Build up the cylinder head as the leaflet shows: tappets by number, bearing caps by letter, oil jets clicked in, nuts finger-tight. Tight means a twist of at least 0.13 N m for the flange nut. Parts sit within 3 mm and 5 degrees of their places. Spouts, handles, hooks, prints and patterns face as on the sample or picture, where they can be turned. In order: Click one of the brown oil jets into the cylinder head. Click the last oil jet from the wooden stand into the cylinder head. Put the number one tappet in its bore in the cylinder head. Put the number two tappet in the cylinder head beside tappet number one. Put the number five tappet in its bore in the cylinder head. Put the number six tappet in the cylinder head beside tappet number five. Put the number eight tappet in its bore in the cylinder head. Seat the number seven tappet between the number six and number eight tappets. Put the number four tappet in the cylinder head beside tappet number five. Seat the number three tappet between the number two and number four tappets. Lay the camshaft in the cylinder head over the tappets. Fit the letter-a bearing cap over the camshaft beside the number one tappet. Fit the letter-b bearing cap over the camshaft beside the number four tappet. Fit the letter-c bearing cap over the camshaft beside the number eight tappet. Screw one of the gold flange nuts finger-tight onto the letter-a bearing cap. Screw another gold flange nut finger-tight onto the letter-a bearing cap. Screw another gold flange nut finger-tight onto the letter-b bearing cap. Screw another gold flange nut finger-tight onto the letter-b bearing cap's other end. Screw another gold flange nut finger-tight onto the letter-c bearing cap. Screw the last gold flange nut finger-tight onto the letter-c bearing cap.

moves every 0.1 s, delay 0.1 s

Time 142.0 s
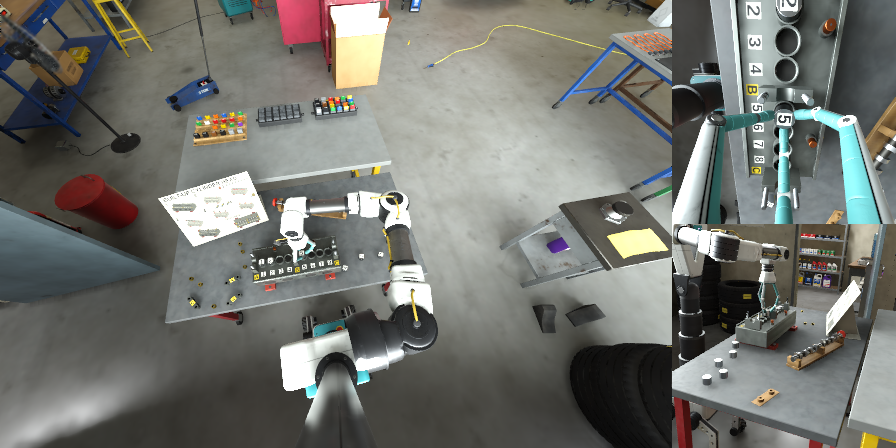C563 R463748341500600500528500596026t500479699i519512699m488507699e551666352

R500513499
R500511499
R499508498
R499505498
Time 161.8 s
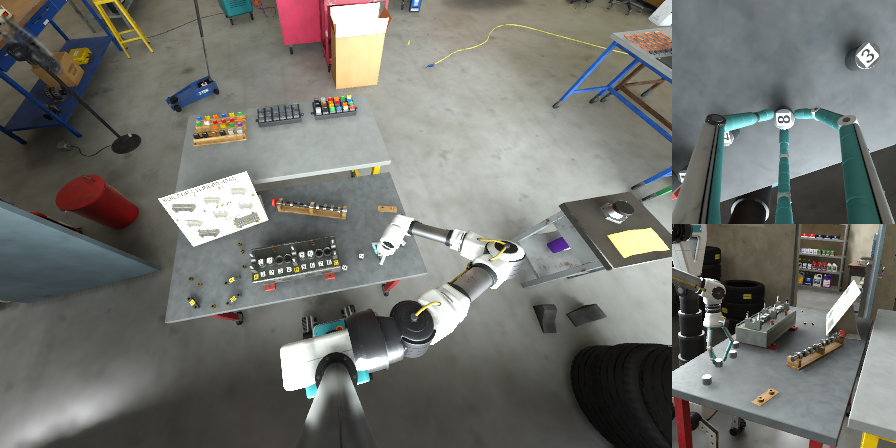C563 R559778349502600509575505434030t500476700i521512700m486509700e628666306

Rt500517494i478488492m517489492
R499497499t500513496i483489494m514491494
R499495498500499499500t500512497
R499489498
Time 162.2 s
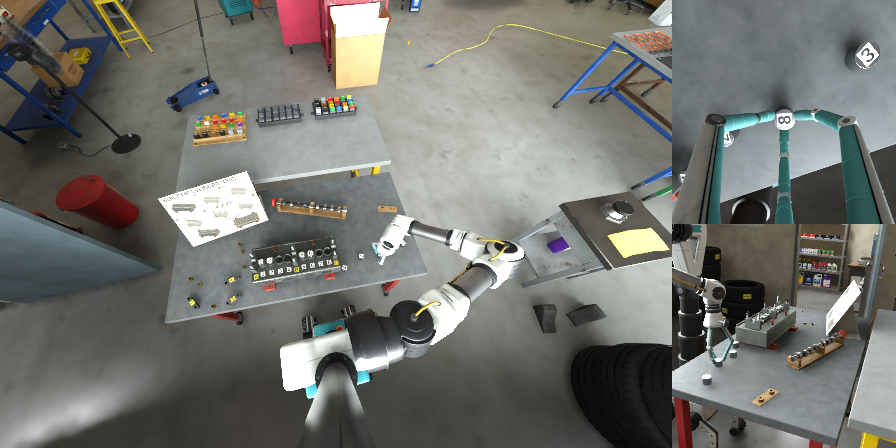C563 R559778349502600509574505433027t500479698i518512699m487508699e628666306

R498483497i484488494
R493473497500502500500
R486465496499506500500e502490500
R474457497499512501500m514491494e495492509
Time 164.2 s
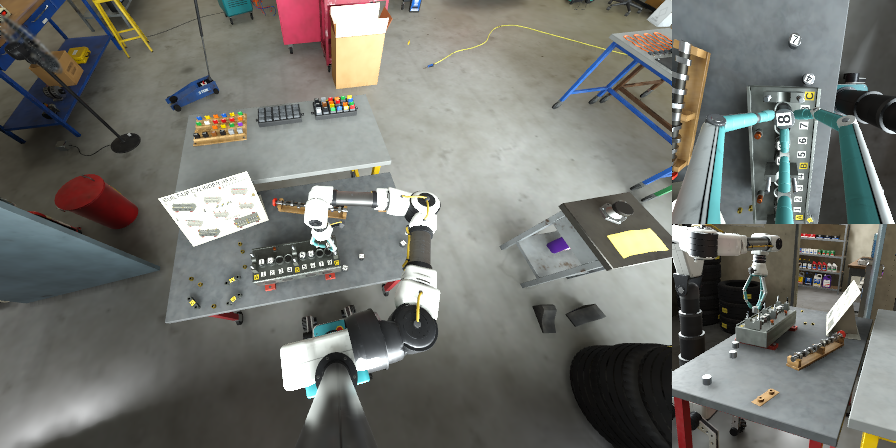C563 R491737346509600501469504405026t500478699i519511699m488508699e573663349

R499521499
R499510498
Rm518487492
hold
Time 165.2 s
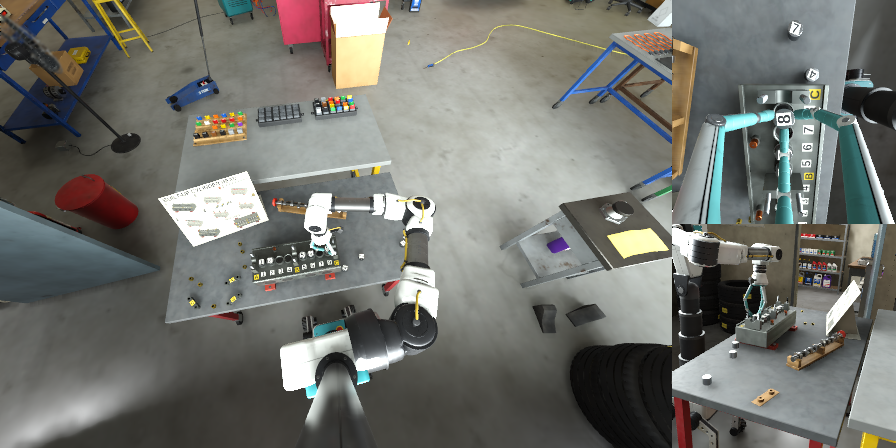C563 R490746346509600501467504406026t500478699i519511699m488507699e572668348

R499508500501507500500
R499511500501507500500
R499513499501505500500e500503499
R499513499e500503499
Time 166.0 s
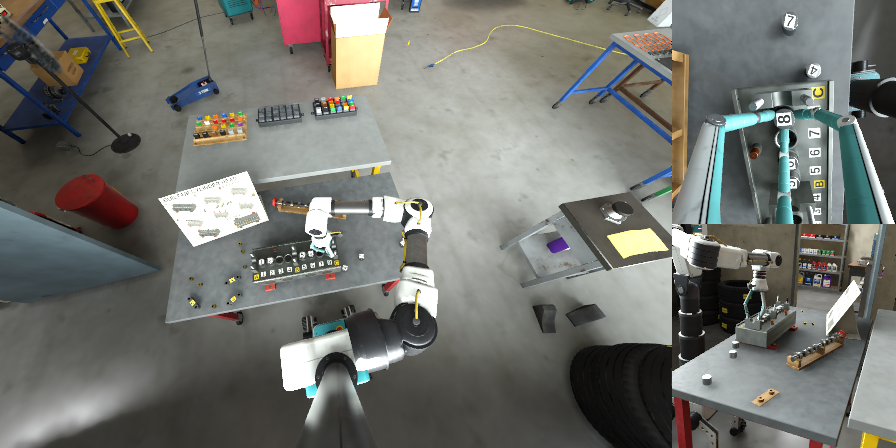C563 R490753346509600502459505409026t500478699i519511699m488507698e572671348

hold
Rt500509498i488492496m509494497
Rt500501500i500500501m501500500
R499499499t500499500i501500500m499500500
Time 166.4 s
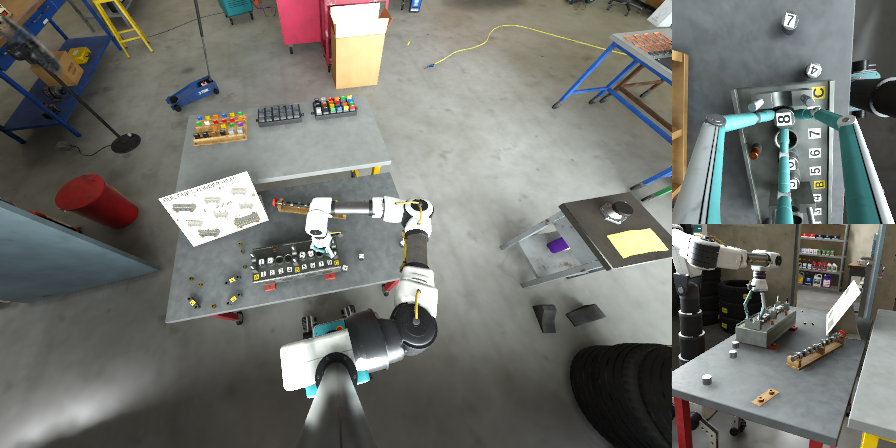C563 R490754346508600502459505409027t500477699i519511699m488507698e572671348

R499495499t500499500i501501500m498501500
R499487499t500498499i501501499m498501500
R499475499t500498500i502501500m498501500
R500460498t500498500i502501500m498501500
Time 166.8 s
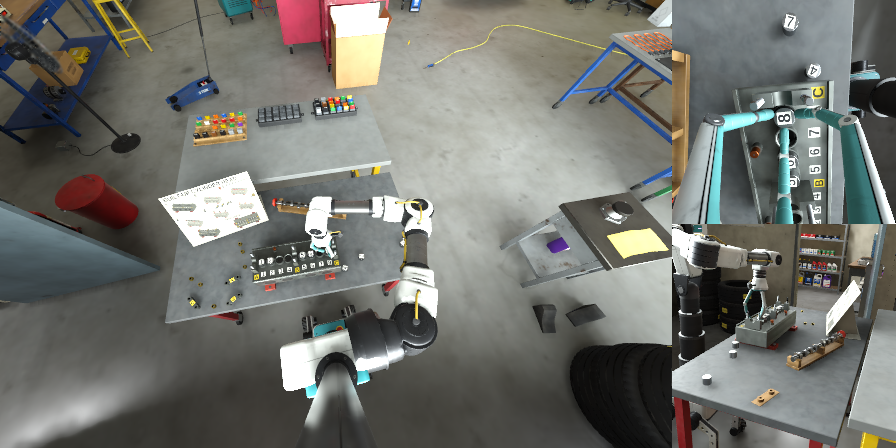C563 R490752346509600502459505409032t500475699i522513700m486509699e572671348

R501448498499499500500i501500500m494503501
R505442499499494500500m493504501
R511443499498487500500
R520453499498476500500
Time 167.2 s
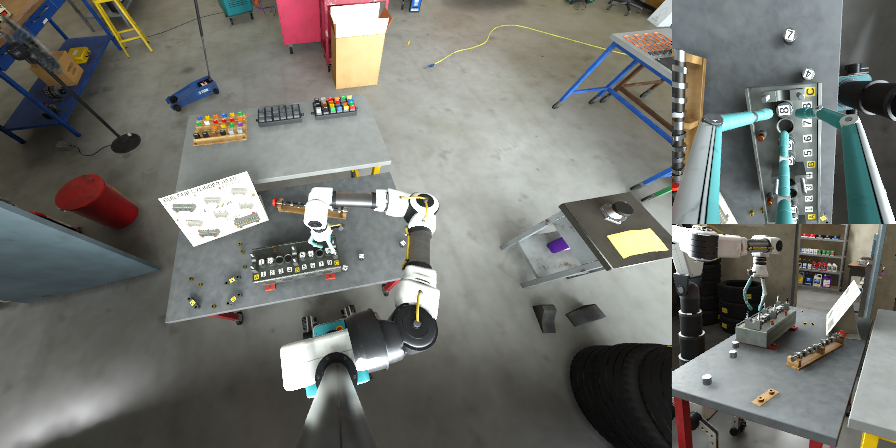C563 R491735346508600501462504408038t500474699i523513700m479512699e573664349

R528465499497467500500
R537480500497457501500m499500500
R543493500496450501500
R547507500496445502500
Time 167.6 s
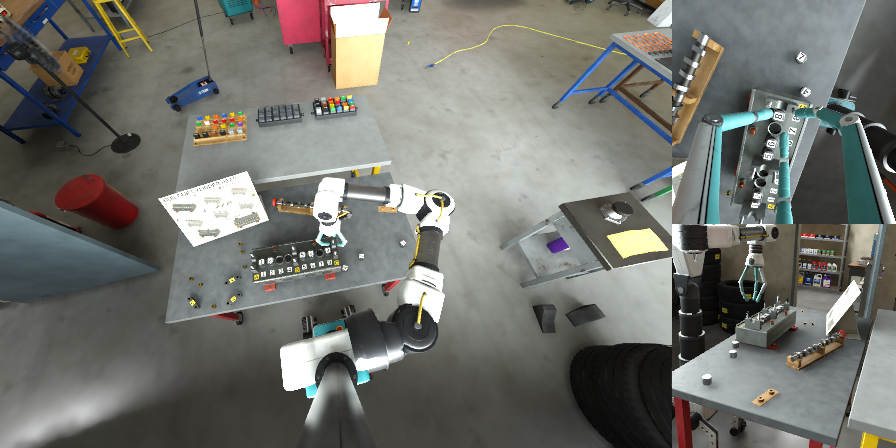C563 R501725347507600501499501400040t500474699i523513700m478513700e582657346

R548519499497444502500e556506469
R547533499497444502500e553509467
R545545499498446502500
R543556499498448501500
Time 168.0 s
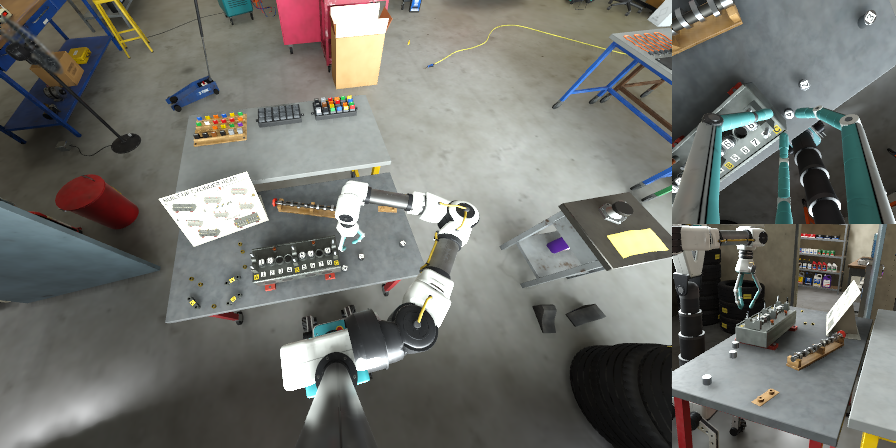C563 R516732347503600501559498419040t500474699i523513700m477513700e599659337

R541561500499451501500
R538563500499456501500
R533562500499461502500
R526555499500468501500
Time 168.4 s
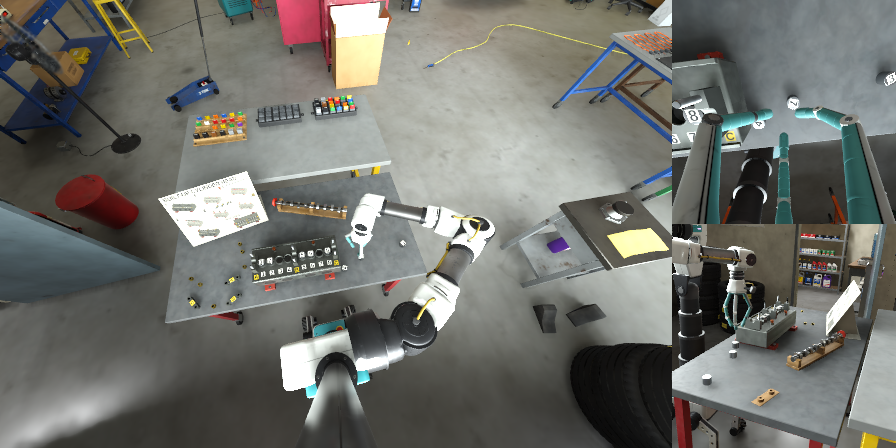C563 R529752347502600500592498461040t500474699i523513700m477513700e611665327

R520545499500476501500
R512531499501485501500
R506519499501492501500
R502509499
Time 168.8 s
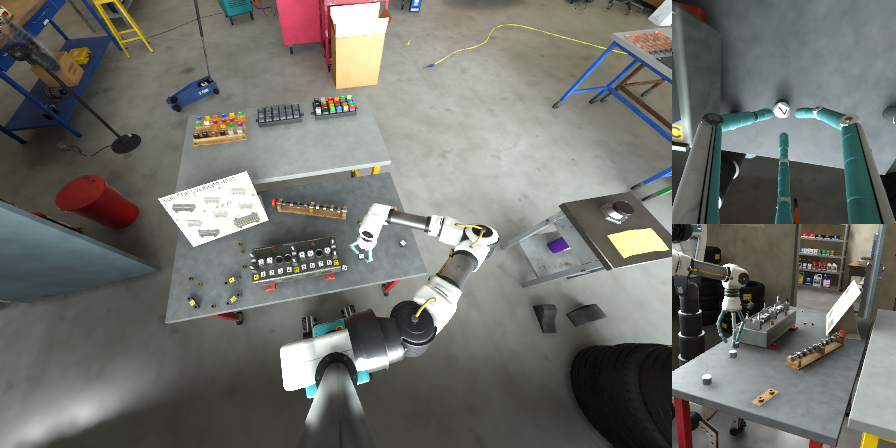C563 R536767347500600500599500487040t500474699i523513700m477513700e616669321

R500504498500499500500
hold
R499499499
hold
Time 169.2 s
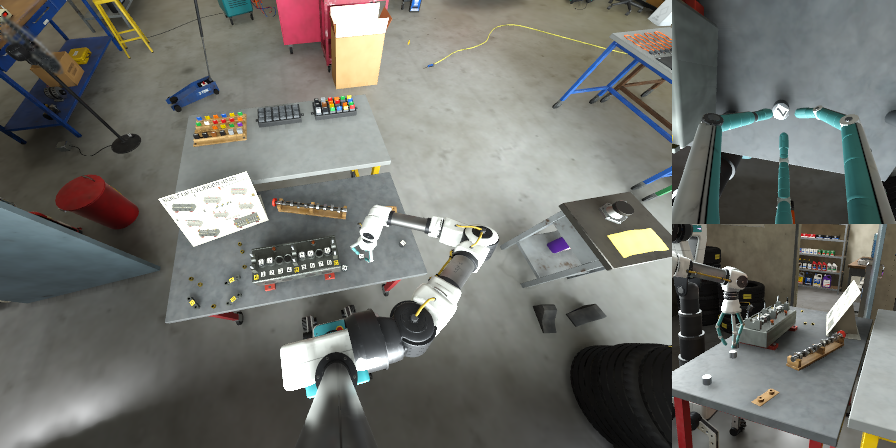C563 R536769347500600500599500488040t500474699i523513700m477513700e616670321

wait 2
Rt500491501i498499500m502499500
hold
Rt500491500
Rt500496500
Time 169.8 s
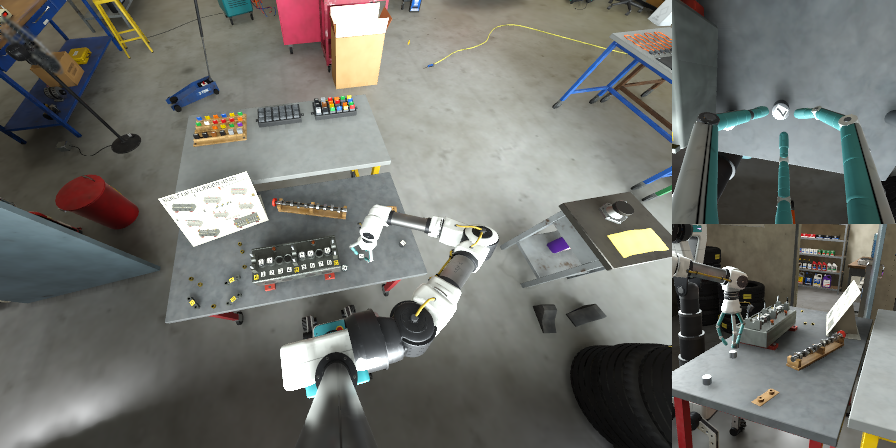C563 R536768347500600500599500488043t500466700i521512700m479512699e616670321

hold
Rt500499500
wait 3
R500505499
R500511499e499502500
R500520499e498504501
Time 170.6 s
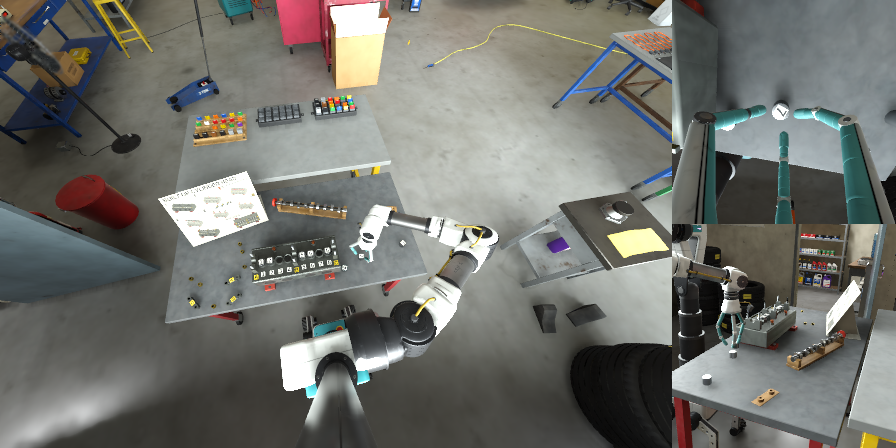C563 R536769347500600500599500488044t500462700i521512700m479512699e616670321

R500524500
R500522499
R500516499
hold
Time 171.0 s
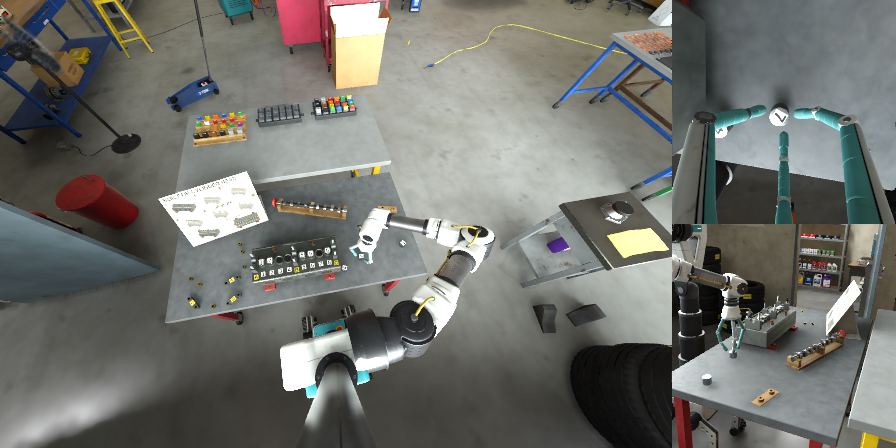C563 R536776348500600500599500488044t500462700i521512700m479512699e615672322

R499503499
hold
hold
hold
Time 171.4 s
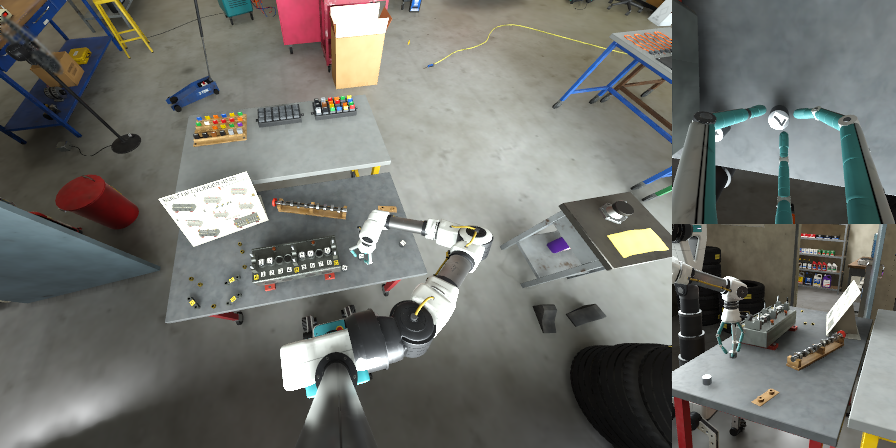C563 R536778348500600500599500488044t500462700i521512700m479512699e615673322

Rt500503500i497499500m502499500
Rt500505500i495498500m504498500
Rt500505500m504498500
R499499499500499500500t500505500i496497500m504498500
Rt500505500i496497500m504498500
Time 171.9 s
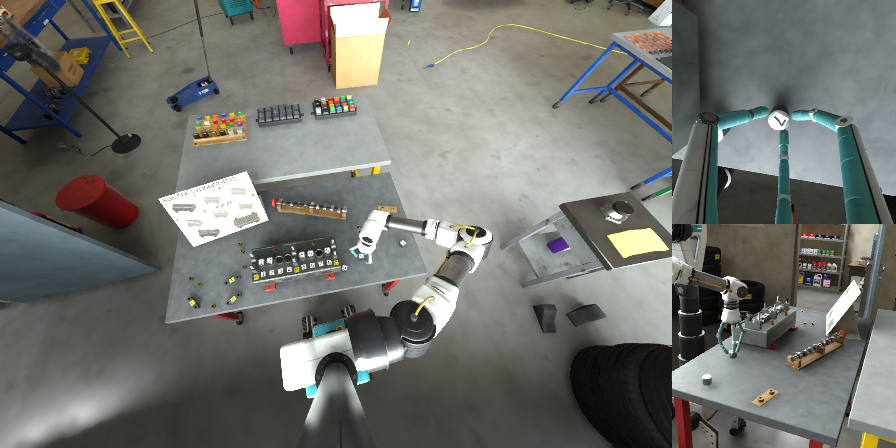C563 R536779348500600500599500488035t500467700i516510700m483510699e615673322

Rt500505500i496497500m504497500
Rt500505500i495498500m504497500
R500498499t500503499i496498499m503498499
R500495499t500510497i488493495m512493495
R499490499t500517495i480488491m520488491
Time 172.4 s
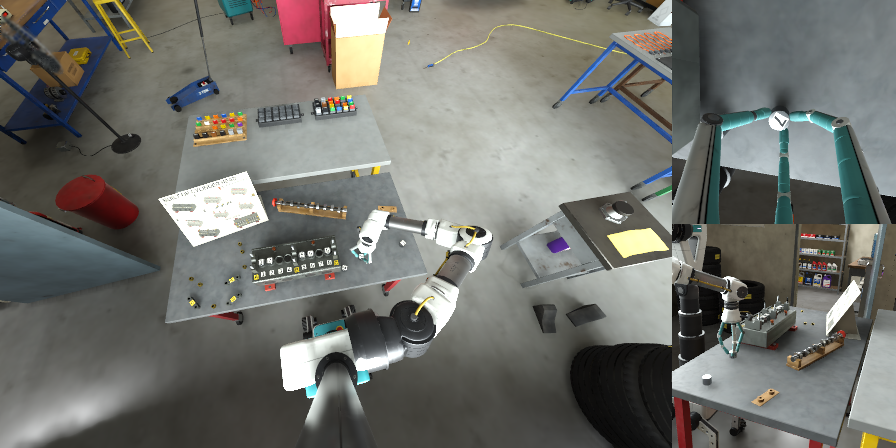C563 R536778348500600500599500489028t500471700i513508700m485508700e615673322

R496479499500498500500t500519495i478486490m523487490
R492467498500494500500m522487490
R486453498500488499500
R480442498500482499500m520486491
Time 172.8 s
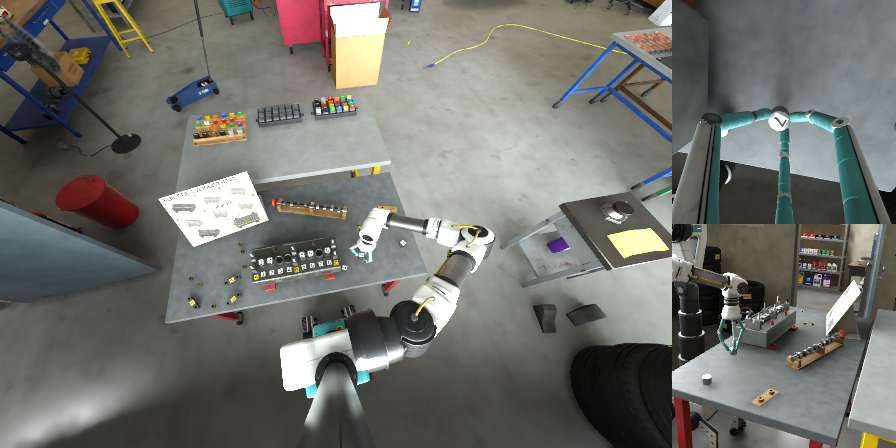C563 R536773348500600500600500491025t500472699i512507699m488509699e615671322

R471434498500474500500
R465430498500468500500e485477519
R460430498500463500500e478475524
R456432497500459499500
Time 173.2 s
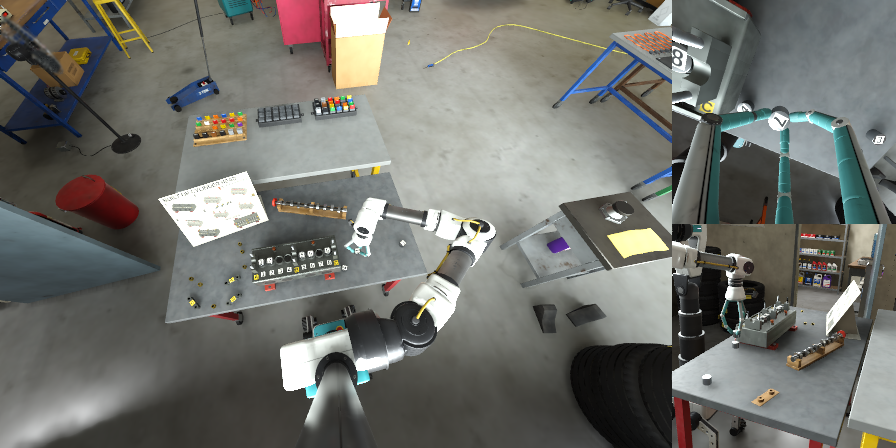C563 R528753347500600500599500517025t500472699i512507699m488508699e612665326

R452438497500455499500
R449446497500451500500
R446460497499448500500
R443475497499446500500
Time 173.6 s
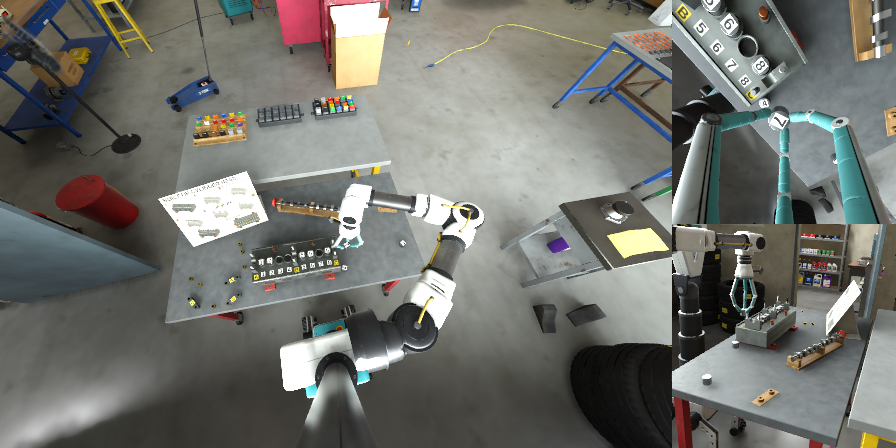C563 R513733347500600501578499562025t500472699i512507699m488508699e600658337

R442495498500445500500e447496526
R442513498500446500500m520485491
R448529498500450500500
R456539497500457500500
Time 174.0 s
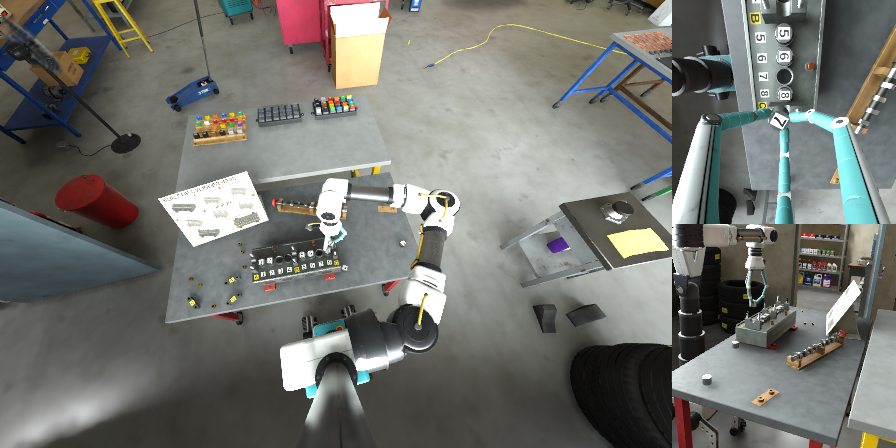C563 R495728347501600500528500596025t500472699i512507699m487508699e582655346

R467541497500468501500
R478537498500478501500
R488528498501488501500
R494518499
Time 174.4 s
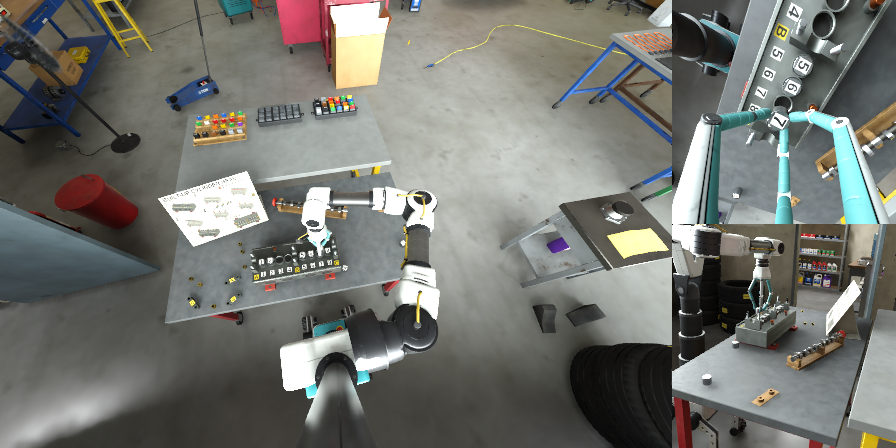C563 R483741346501600500486501599025t500472699i512507699m487508699e570662349

R498509499
R499503499
hold
hold
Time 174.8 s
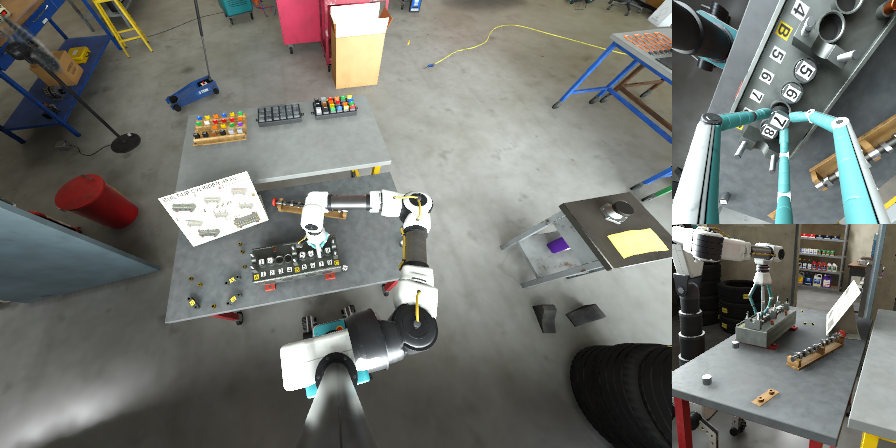C563 R481746346500600500482500598025t500472699i512507699m487508699e569664349

hold
Ri479486490m519484491
hold
hold
R499501498
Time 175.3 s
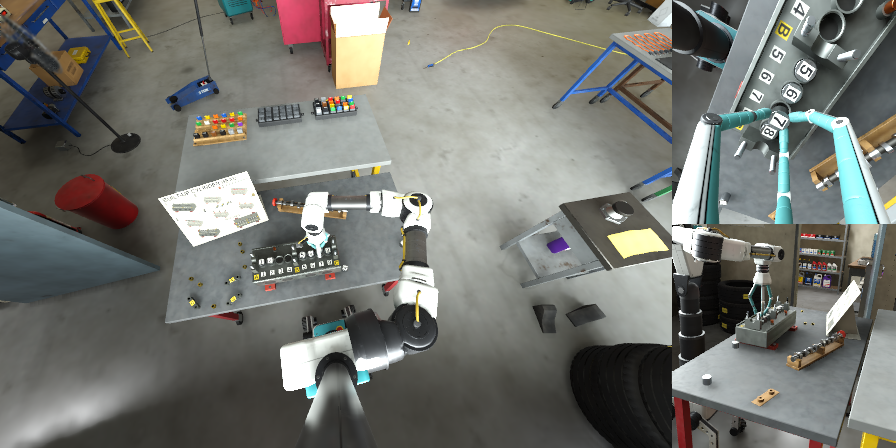C563 R481746346500600500482500598025t500472699i512507699m487508699e569664349

R499503498
R499507498
R498510498500501500500
R499513498
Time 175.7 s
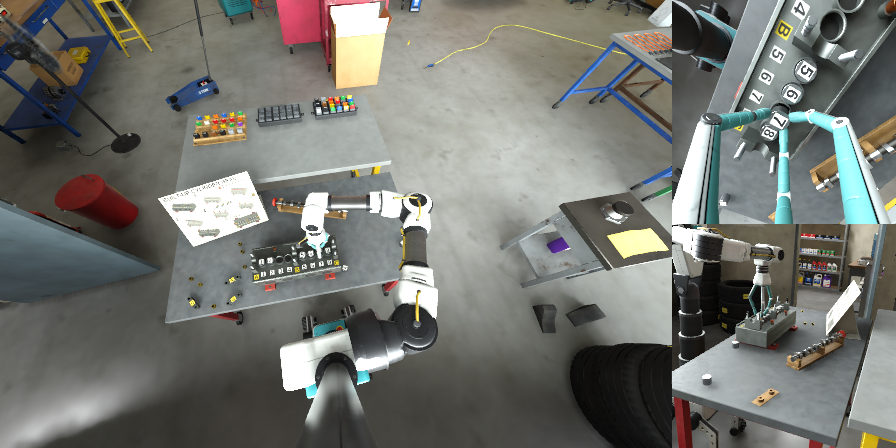C563 R481747346500600500482500598025t500472699i512507699m487507699e569665349

R499514499t500518495i480486491m520485491
R500512499
R499509499
R499505498
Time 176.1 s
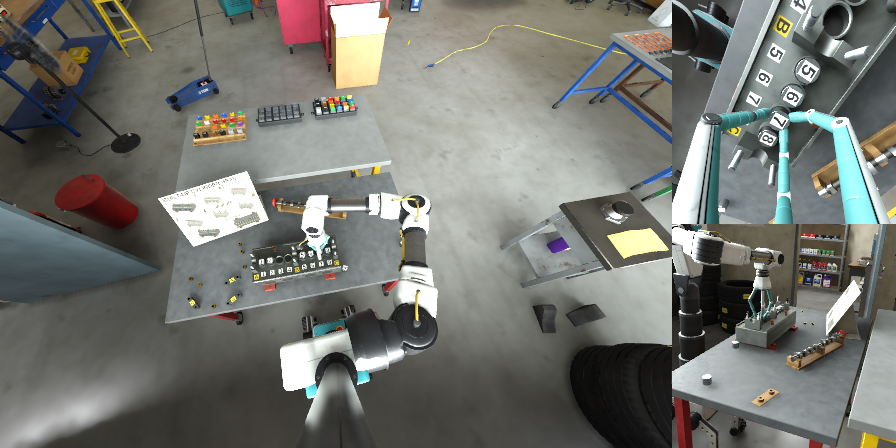C563 R481752346500600500483500598025t500472699i512507699m487508699e569667349

hold
hold
hold
Rt500496500i506503500m495503500
Rt500494500i505503500m496503499
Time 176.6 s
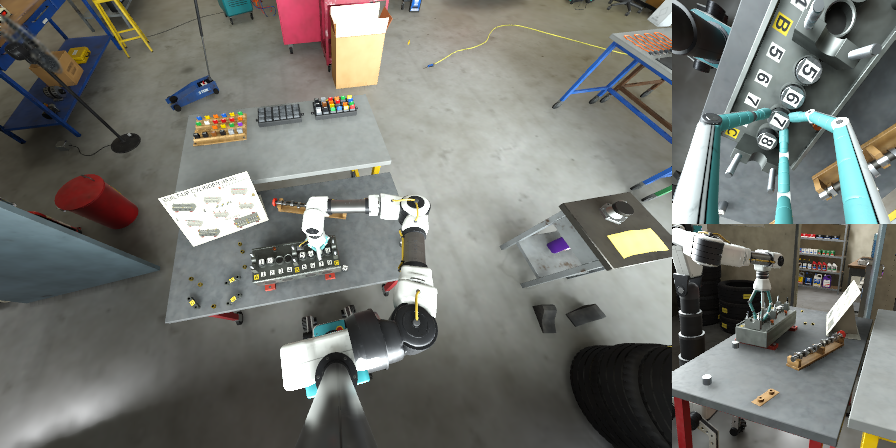C563 R481753346500600500483500598025t500472699i512507699m487508699e569668349

Rt500492500i505503499m496502499
Rt500496500i504502500m494503499
Rt500501501i501501501m497502501
Rt500504500i500500501m499501501
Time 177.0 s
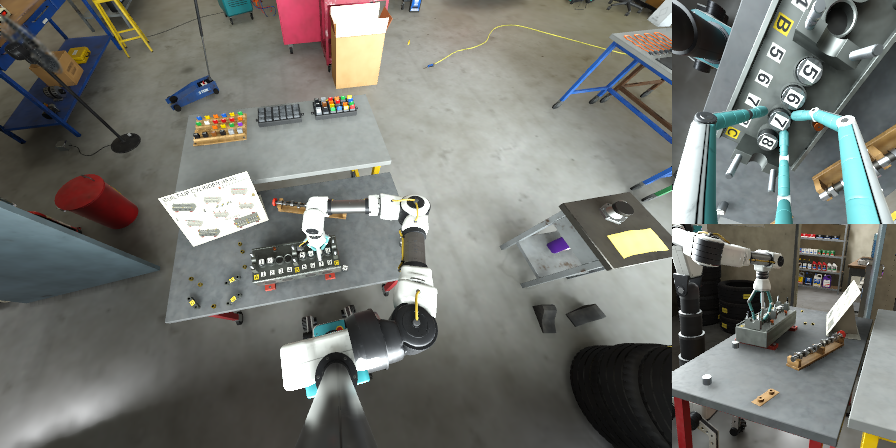C563 R481754346500600500483500598038t500465699i517510698m482510698e569668349

Rt500503500
Rm501499501
hold
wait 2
R499494499
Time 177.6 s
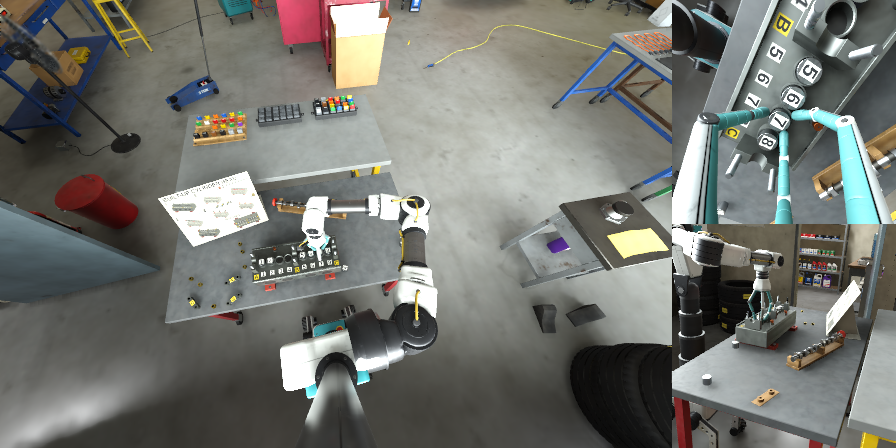C563 R481753346500600500483500598037t500468699i517510699m481511700e569668349

R499488499
R499476499
R500465499500501500500
R501453498500505500500
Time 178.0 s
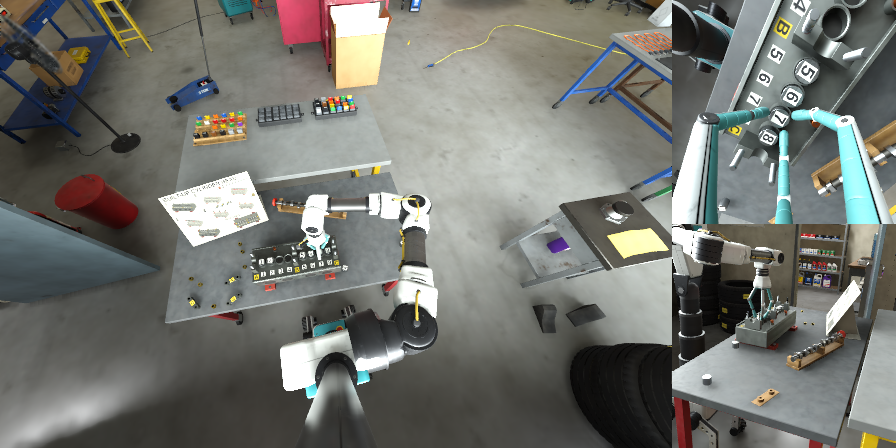C563 R481749346500600500483500598037t500468699i517510699m481511700e569667349

R504447497500511500500
R508449494500522499500
R512456493499532499500
R516467490499543500500e518483495
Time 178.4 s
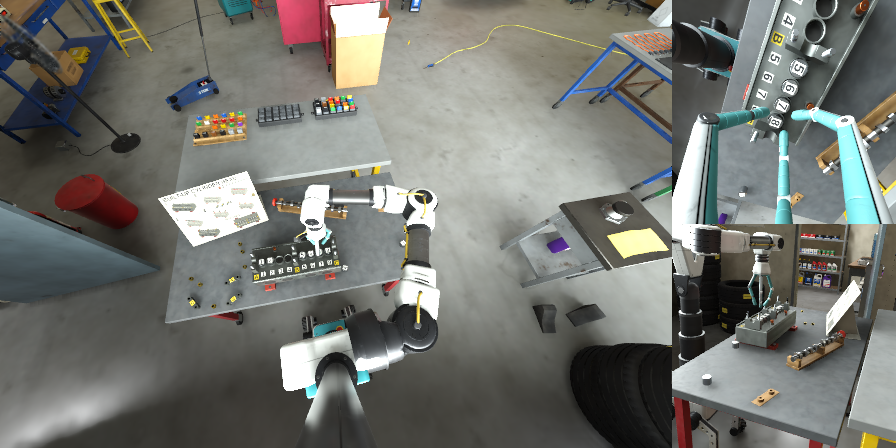C563 R483733345500600501498499600036t500468699i517510699m481511700e571659350

R518476489500551500500
R520484488500556500500
R521489488500559499500
R522492488500559499500
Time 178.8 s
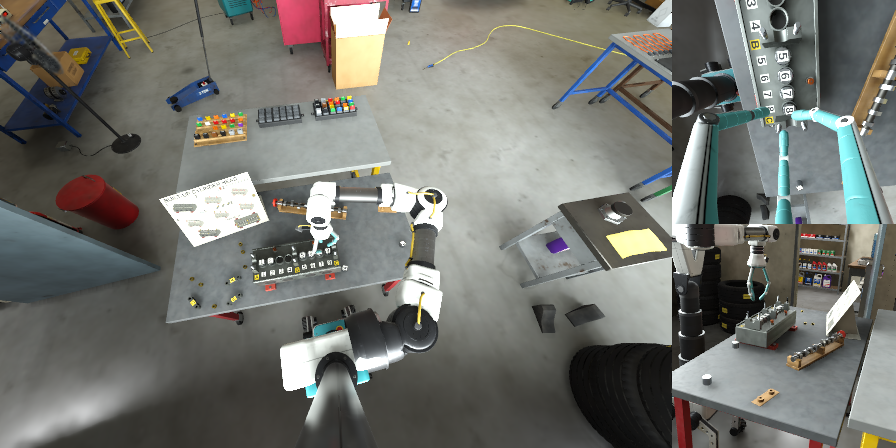C563 R489727342500600500553500585036t500468699i517510699m481511700e576656348

R522494488500559500500
R521496488500559500500e525498491
R521498488500560500500e525498490
R521499488500560500500e525498489
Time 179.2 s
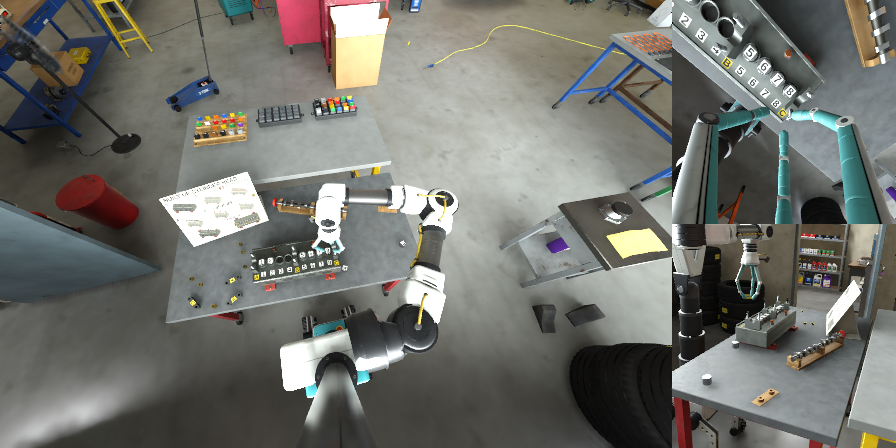C563 R496724339500600500594500534036t500468699i517510699m481511700e583654346

R521498488500560500500
R521499487500559499500
R521500487500559499500
R521502488500559499500
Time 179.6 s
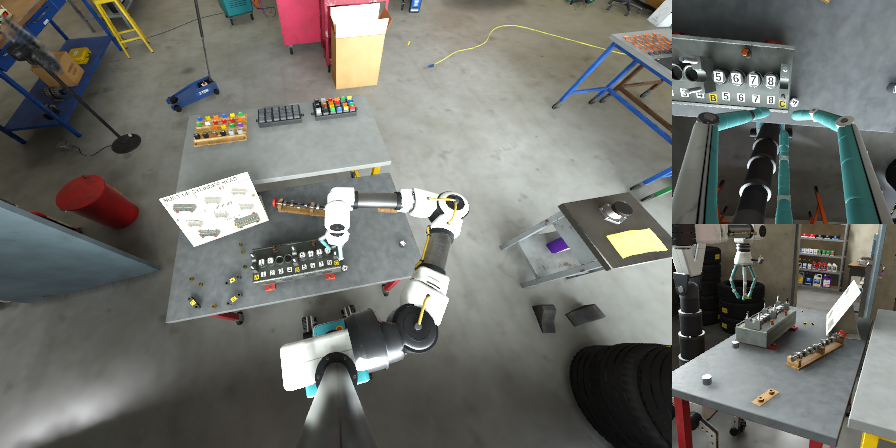C563 R504725335500600500594500467037t500468699i517510699m481511700e590655343

R521505488500558500500e526503485
R519513489500553500500e523505486
R517522490500545500500e522509486
R512535493500534500500e515515489
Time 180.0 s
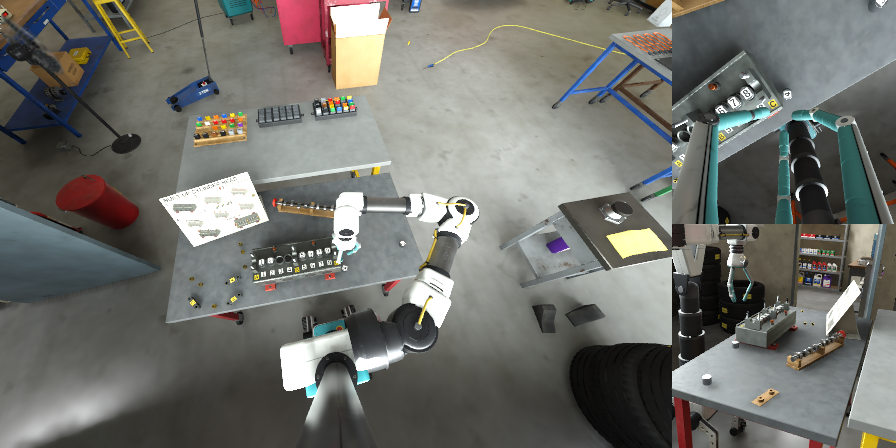C563 R510727332500600500556500417037t500468699i517510699m481511700e597655339

R508545494500523500500
R504555496500513500500
R501560497
R500561499
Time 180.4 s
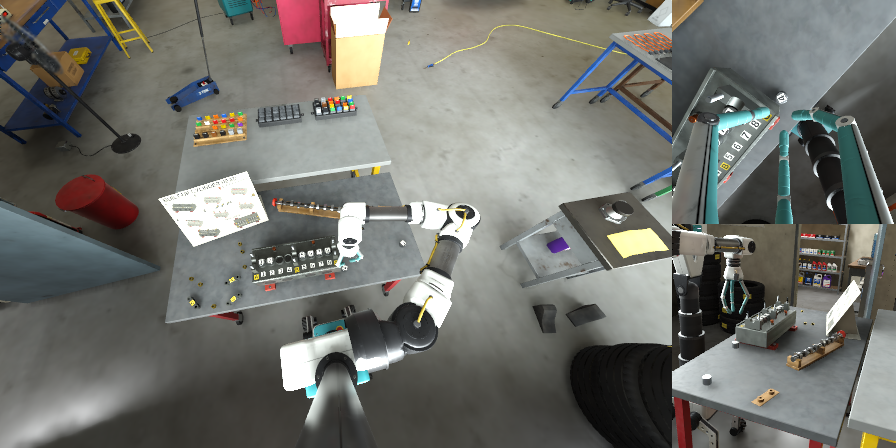C563 R513742330500600500532500405036t500468699i517510699m481511700e601661336

R499560499
R500553499e500522496
R499544498
R499531498
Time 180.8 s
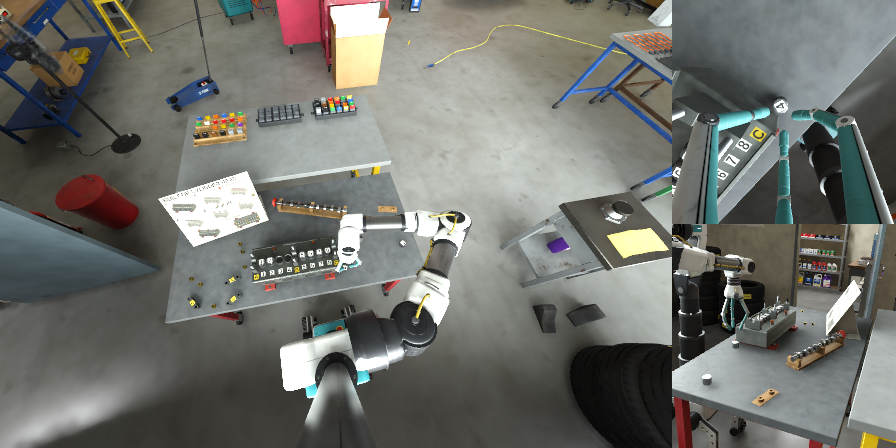C563 R513761330500600500532500405036t500468699i517510699m481511700e600671335

R499519498
R499509499
hold
R499501499
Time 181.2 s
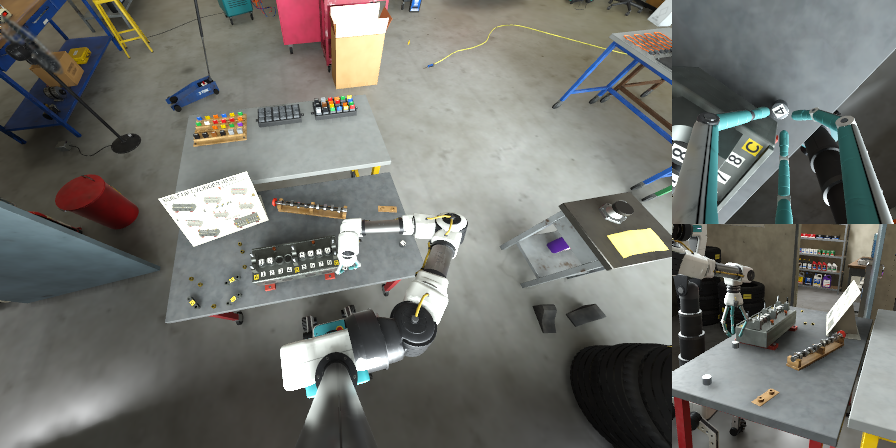C563 R513768330500600500532500405036t500468699i517510699m481511700e599674335

hold
hold
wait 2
Rt500494500i504502500m498501500
hold
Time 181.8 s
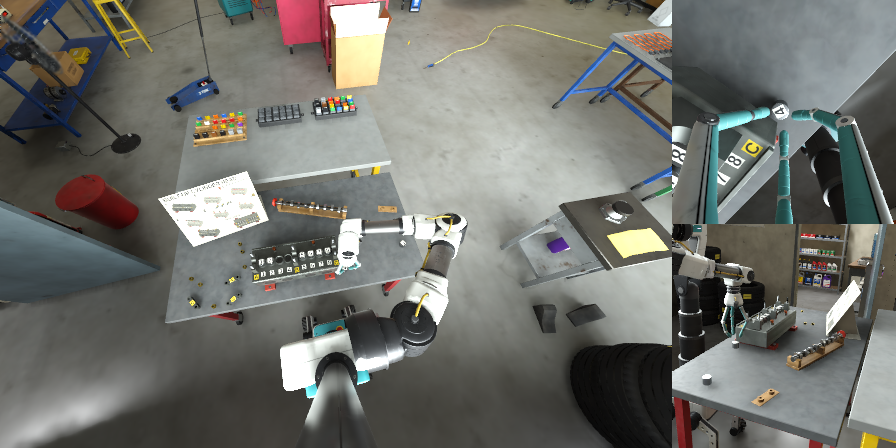C563 R513769330500600500532500405037t500468699i517510699m481511700e599674335

hold
hold
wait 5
R499504499500501500500
R500511499
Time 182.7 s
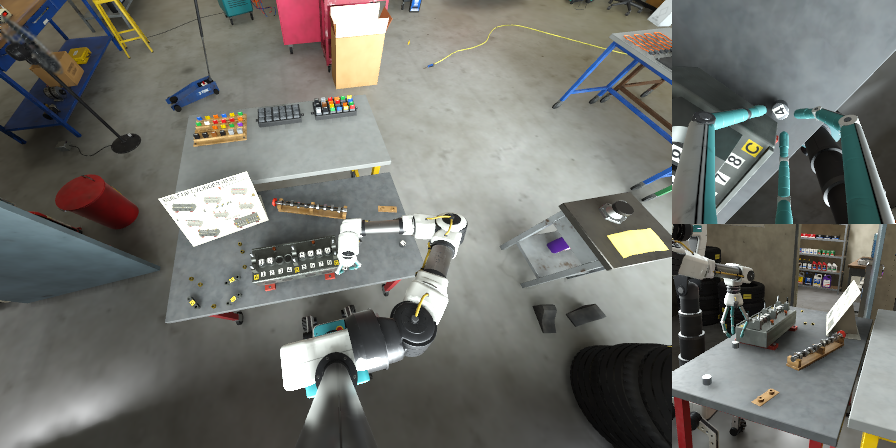C563 R513769330500600500532500405045t500463699i521512699m479512700e599674335

R500520499500502500500
R500525498
R499522498
R499516499
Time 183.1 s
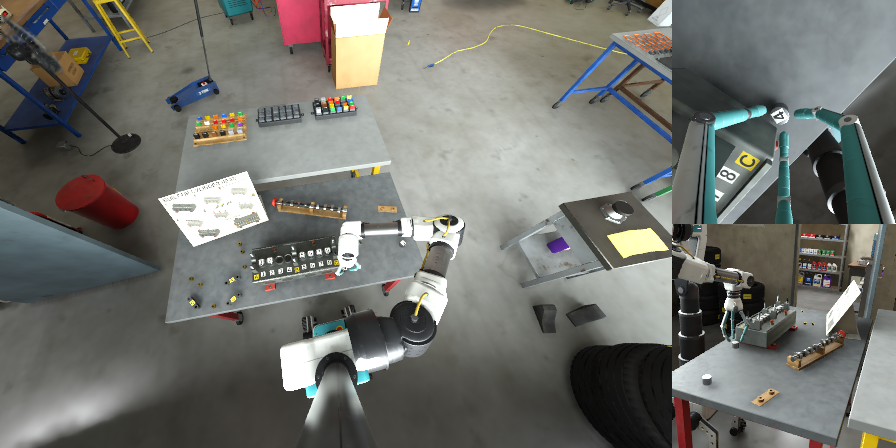C563 R513775330500600500530500405045t500463699i521512699m479512700e598677335

R499508499
hold
hold
hold
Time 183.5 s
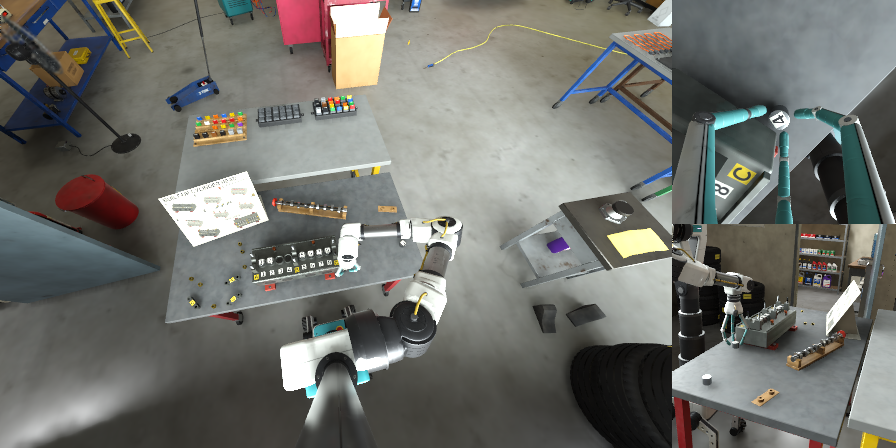C563 R513778330500600500530500405045t500463699i521512699m479512700e598679334

Rt500487501i494496501m507496501
Rt500486501i495497501m506497501
Rt500486501i494497501m506496501
Rt500485500i493496500m508495499
Rt500485499i492495499m508495498
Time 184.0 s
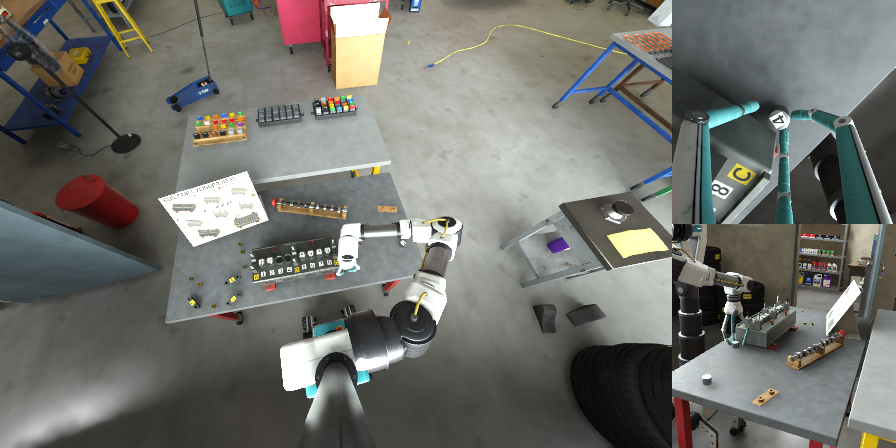C563 R513778330500600500530500405046t500449700i516509700m485509701e598679334

Rt500485499i493496499m507496499
Rt500490499m503499499
Rt500495500m501500500
hold
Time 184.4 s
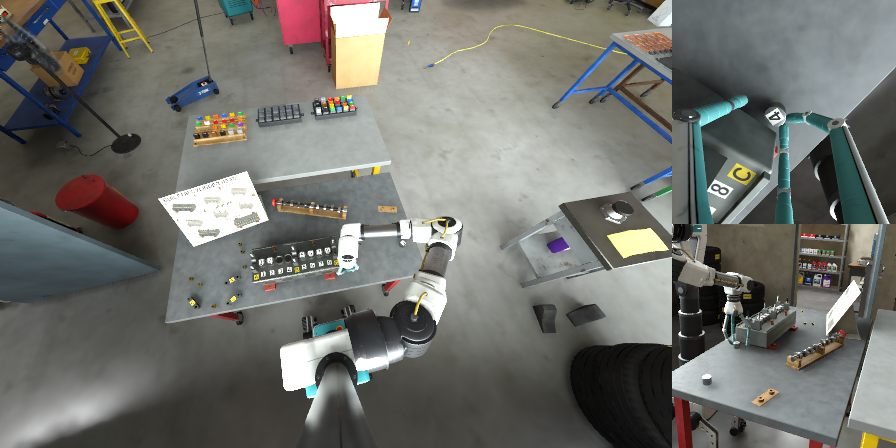C563 R513778330500600500530500405046t500430699i508505700m493504700e598679334

hold
hold
R499495499
R499489499
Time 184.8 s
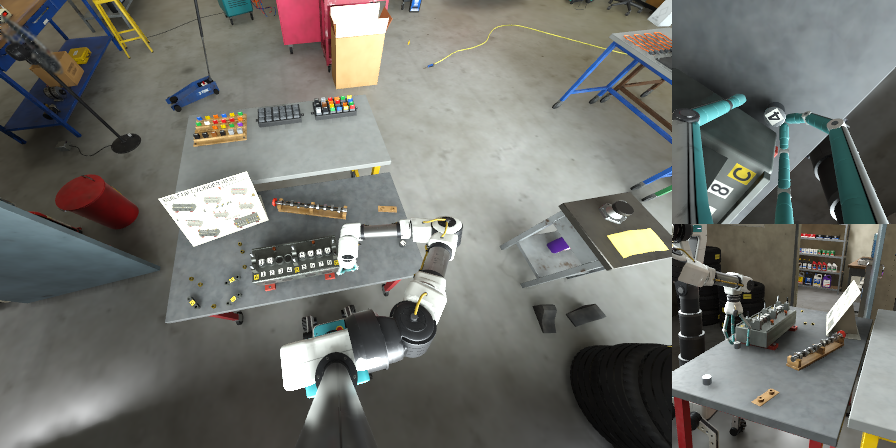C563 R513778330500600500530500405046t500429699i507504700m493504699e598679334

R499478499
R499467498e506483501
R500453498e508475501
R501445499
